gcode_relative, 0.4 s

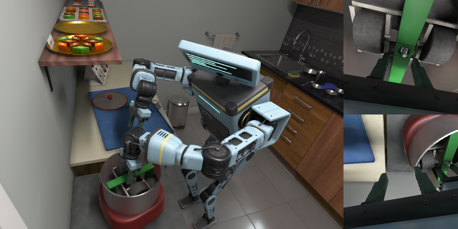R 527 -86 228, 31 4 -95, -13 99 0, 56. L 630 86 123, 20 3 -98, -9 100 1, 46. Base. Camera 808 638 870, -46 -68 -58, -86 50 10

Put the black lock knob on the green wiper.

T1 G91 G1 X3.0 Y-2.6 Z-2.9 A-0.2 B-0.5 C0.0 S55.6
T2 G91 G1 X-0.1 Y-0.1 Z4.9
